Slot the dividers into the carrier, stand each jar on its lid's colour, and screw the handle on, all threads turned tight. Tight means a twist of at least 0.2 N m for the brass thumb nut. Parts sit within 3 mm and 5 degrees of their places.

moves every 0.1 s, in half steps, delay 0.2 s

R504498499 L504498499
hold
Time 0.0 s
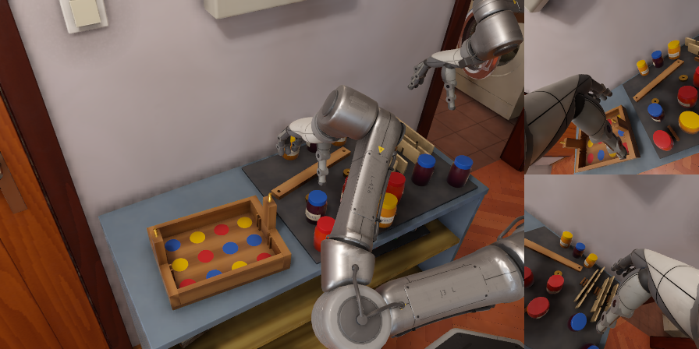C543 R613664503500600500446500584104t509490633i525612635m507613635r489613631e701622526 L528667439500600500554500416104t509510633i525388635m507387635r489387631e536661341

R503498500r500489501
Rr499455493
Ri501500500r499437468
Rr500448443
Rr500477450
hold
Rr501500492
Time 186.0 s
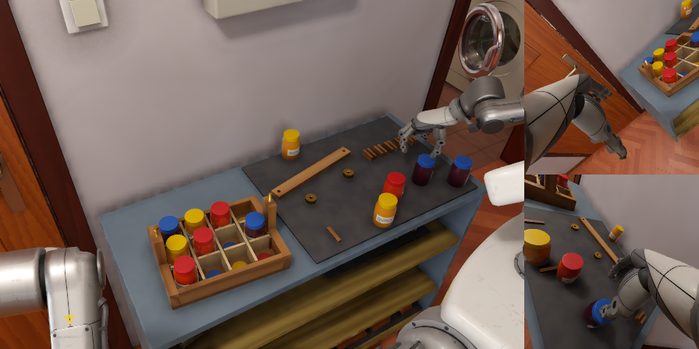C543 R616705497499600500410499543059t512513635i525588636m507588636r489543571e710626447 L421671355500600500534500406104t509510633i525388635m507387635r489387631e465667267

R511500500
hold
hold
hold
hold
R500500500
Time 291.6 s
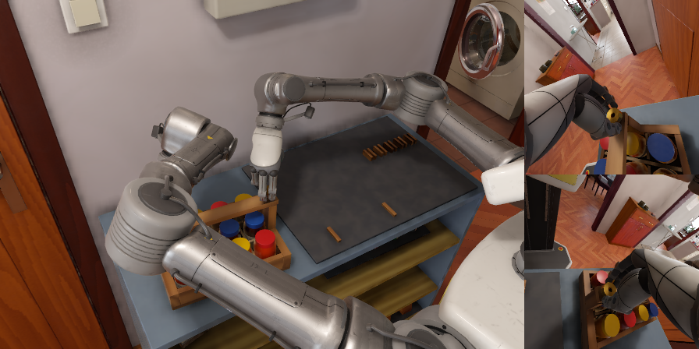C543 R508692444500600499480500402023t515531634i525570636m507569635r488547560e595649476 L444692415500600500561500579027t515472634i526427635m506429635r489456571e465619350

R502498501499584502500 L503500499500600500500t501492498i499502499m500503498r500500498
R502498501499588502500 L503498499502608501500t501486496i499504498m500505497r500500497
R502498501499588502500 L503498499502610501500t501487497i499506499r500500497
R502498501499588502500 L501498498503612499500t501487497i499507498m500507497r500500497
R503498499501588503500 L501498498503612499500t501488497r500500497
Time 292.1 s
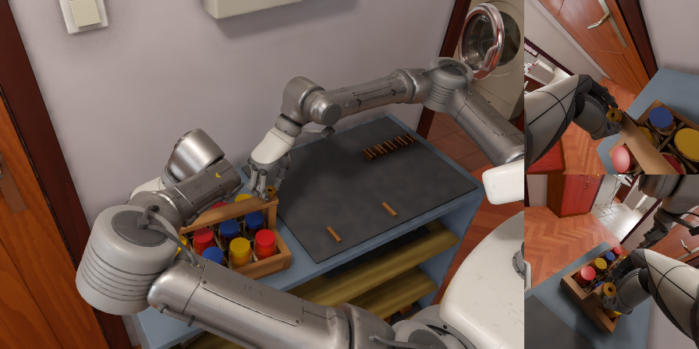C543 R508692444501600500419501442023t515530634i526570636m507569635r488547560e610643482 L444693415500600499600500503024t515470634i526429635m506431635r489456569e461615333

R503498499501588503500 L503498499503612499500t501488497r500500497e493516408
R502498501499586502500 L503496499503610499500t501488497r500500497
R502498501499578502500 L503496499503600499500t501489497r500499497
R500498500500568500500 L503498499503586499500t500489497i499508498m500508497r500499497
R502498501500562500500 L503498499503578499500t500489497r500499497
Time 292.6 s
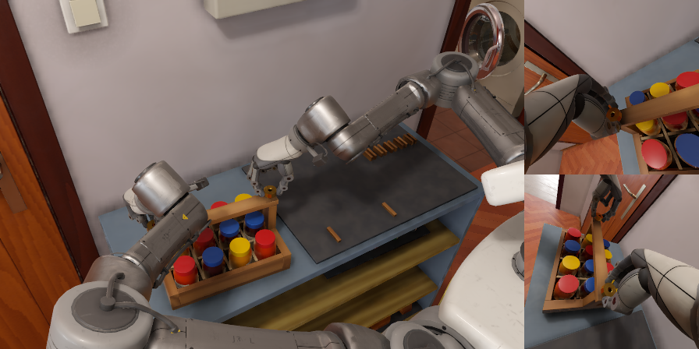C543 R508692444500600500402500518023t515529634i525569635m507569635r488547560e613640482 L444693415500600499555499416023t515469634i526429635m506430635r489456564e458619309

R503498499500560500500i499494499e453492483 L503498499501574498500t500489497r500499498e501492515
R503498499500558500500 L503496499500572500500t500489497r500499498
R502498501501558498500 L504496499500574500500t500489497r500499499
R500498500501568498500 L504498499501586498500t500489497
R501498498501576498500e432486465 L504498499499596497500t500489497e484554569
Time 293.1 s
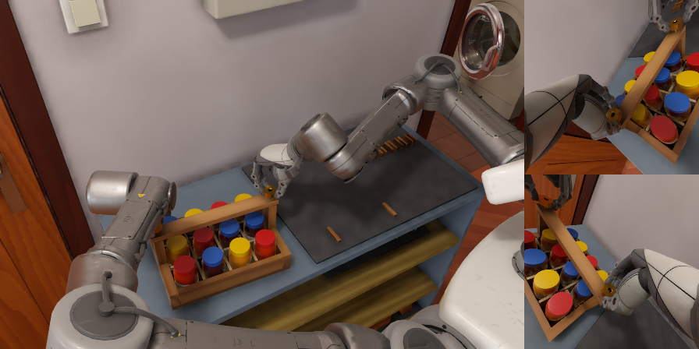C543 R508692444499600499427500568024t515529634i525569636m507568635r488547560e602640479 L444693415499600500487499401023t515469634i526429635m506430635r489454561e458618307

R501498498501582498500e430452453 L505498498498604499500t500489497
R503498499501586498500e429416438 L505496498500610500500t500489497
R501498498501588498500e431400426 L505496498500612500500t500488497
R501498498501588498500e434404417 L505498498498612499500t500488497
R503498499499588497500e437414409 L505498498497610501500t500488497i499506498
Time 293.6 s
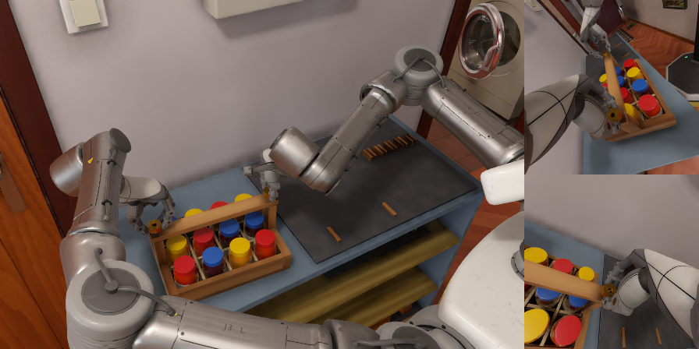C543 R508693444499600500492500600023t515529634i525568636m507568635r488547560e586630468 L444693416500600501412500452023t515470634i526430635m506431635r489454560e455631325

R501498498498584499500e442430407 L503498497497606503500t500487497m500507498
R501496498500556500500e462460435 L503498497497570503500t501487497i499505499
R501496498500522500500 Lt501487497
L501496496497504503500t501486497m500505498
Lt501486497
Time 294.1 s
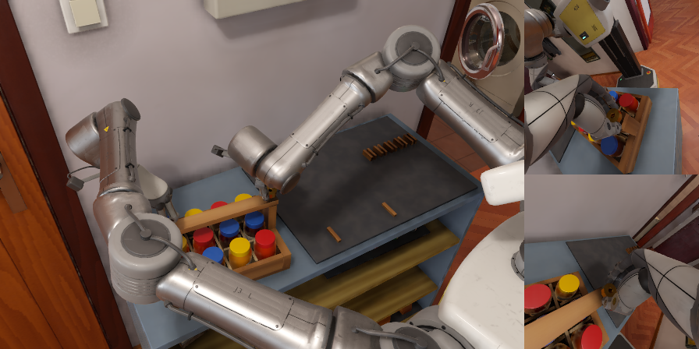C543 R508692444500600500552500585024t515529634i525569636m507569635r488547560e572609448 L444693416501600501405501530023t515471634i526431635m506432635r489454560e461637351

Lt501486497
R503498499500500500500 L504498499500500500500t501486497
Lt501486497
Lt501486497
Lt501486497
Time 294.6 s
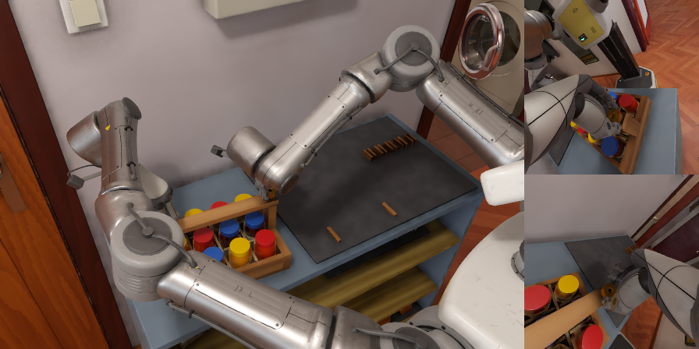C543 R508692444500600501554499584024t515529634i525569636m507569635r488547560e572608447 L444693416502600501405501533024t515471634i525431635m506432635r489454560e461637352

Rt503513497m500495498 Lt500487497i499504499
Rt501506499i500497499m500498499 L501498496499498504500t500494499i500502499m500502499
R500498500496498501500t500499500i500501500m500501500 L502498494499496504500t500501500i500499500m500499500
R500498500496492501500 L501498496499492504500
R500498500498488499500i500501500m500501500 L501498496499486504500i500499500m500499500
R501500498500472500500t500500499i500501500m500501500 L501498496499470502500t500500499i500499500m500499500
R501500498500450500500t500499500i500502500m500502500 L501498496500448500500t500501500i500498500m500498500
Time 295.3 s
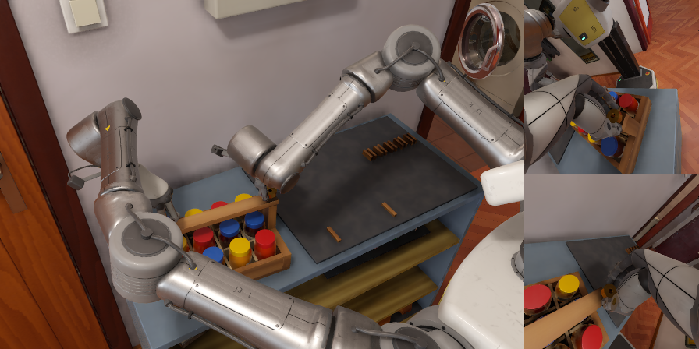C543 R508692444500600500552500586027t515527634i525570636m507570635r488547560e573608447 L444693416501600500405501530026t515473635i526430635m506431635r489454560e461637351

R503498499498424499500t499495500i500506500m500507500r500499502 L501498498500424500500t499505500i500494500m500493500r500501502e483488436
R504498499498404499500t499494501i500508500m500509500r500498505 L501498498499402502500i500493500m500490499r500501505
R506498500499394502500t499496501i500506500m500505500r500499506e574500561 L503496499499390502500t500502500i500495500m501493500r500501506
R505498498499392502500t500499500r501499506 L503494499502388501500m501498500r500501506
R505498498497392501500t500502500r501499505 L503494499504388501500t500499500r500501505e499458396
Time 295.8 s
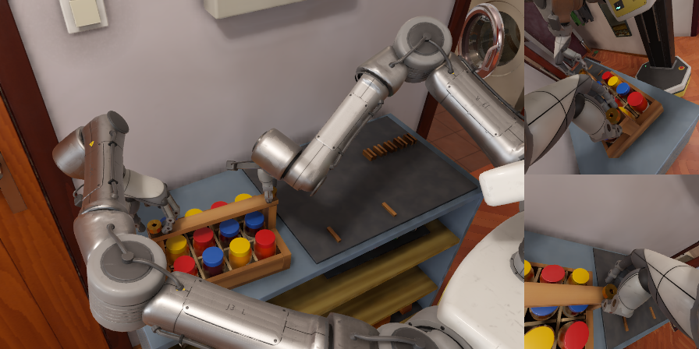C543 R507692444501600500499500600037t514523634i526576636m507577635r489546562e581607455 L444693415500600499403500476037t514477634i526424635m506424635r489455563e456634336

R504500501497392501500r500498504e590526564 L501498498504386501500r500501504
R506500502499402502500i500499500r500499503 L503498499504398501500r500501503
R506500502499418502500 L504496499504416499500
R502500501497428501500e547514523 L504496499504426501500e519448482
R501498503497430501500 L503496499502428501500
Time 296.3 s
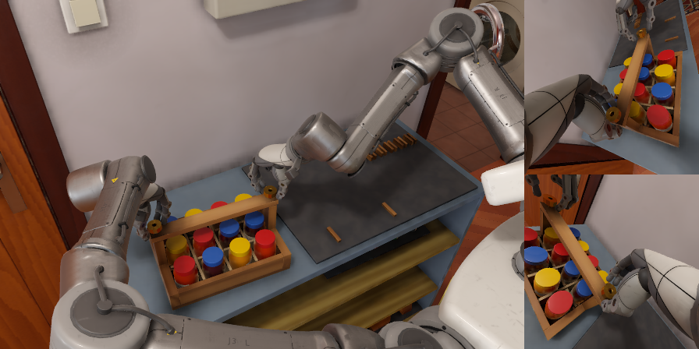C543 R507692444501600501422500562039t514523634i526578636m507578635r489544570e603610470 L444693415500600498461498408038t514477634i526422635m507422635r489456570e457622311

R502498501497430501500e523486500 L507496498502430501500e516460502
R504498501498432499500e504466484 L509498499502430501500
R502496501497436501500 L506498500504434501500
R499496502499442502500e485478484 L503498499504438501500
R499498502499444502500 L503498499502442501500
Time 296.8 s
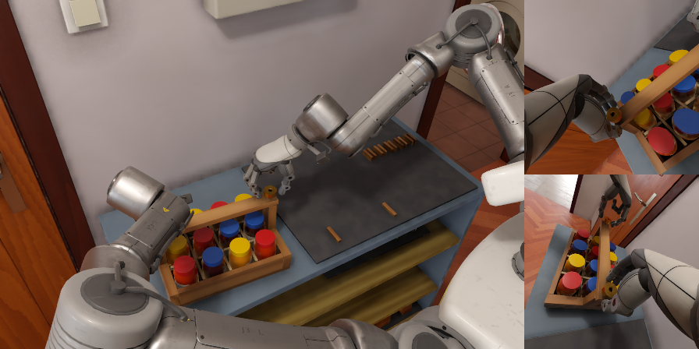C543 R508693443501600501400501492038t514523634i525577636m507578635r489544571e611608472 L444693415501600499535498406038t514477634i526422635m507422635r489457571e461611308

R501498498500444500500 L504498501500444500500
R506500500501434498500 L505498504500432500500e504490555
R506498500500414500500 L506498502499414502500
R504498499498400499500e441604511 L504498499497400501500e515480599
R503500499499394497500 L504498499498392499500
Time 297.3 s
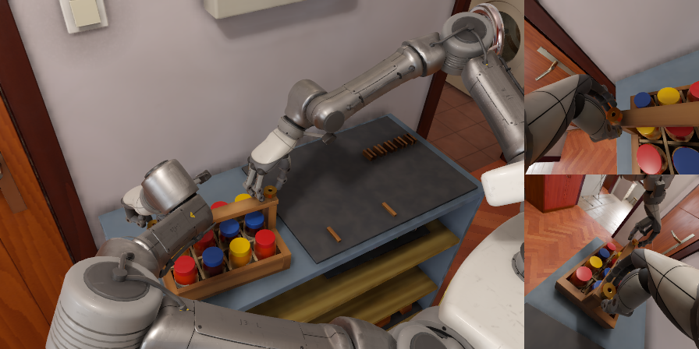C543 R507693444500600501419501441038t514523634i525577636m507578635r489544571e609617475 L444693415501600501581500441038t514477634i526422635m507422635r489457571e461612314

R501498498501390498500e401562468 L504498499498390499500e528488616
R503500499501390498500 L504498499498388499500
R503500497501390498500e394528440 L504496499497388501500e533506610
R503500497503390499500 L505498498496388499500
R503498499503412497500 L506498500496410499500
